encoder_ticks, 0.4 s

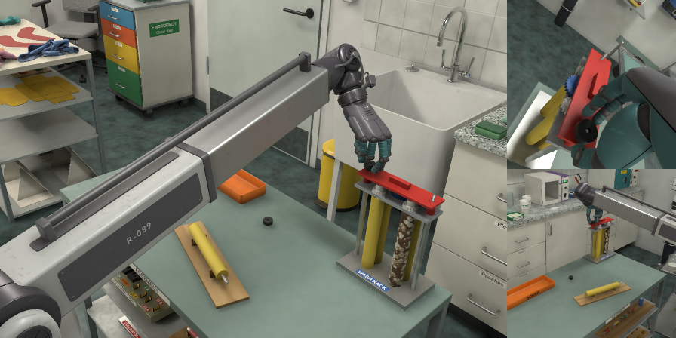R joints -25 100 333 -37 -107 97, 808 235 276, 1 0 -100, 15 -99 0, 34, tips 15 23 122, 24 72 123, 6 72 123, -8 31 78, -18 32 70. Torso joints 687. Base. Camera 147 -568 818, 37 79 -49, 91 -41 2
1762,3185,333,1625,828,3157,34,15,23,122,24,72,123,6,72,123,-8,31,78,-18,32,70,687,0,0,2048

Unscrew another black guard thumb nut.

1762,3184,329,1623,838,3141,17,15,34,122,24,65,123,6,63,123,-8,31,78,-18,32,70,687,0,0,2048
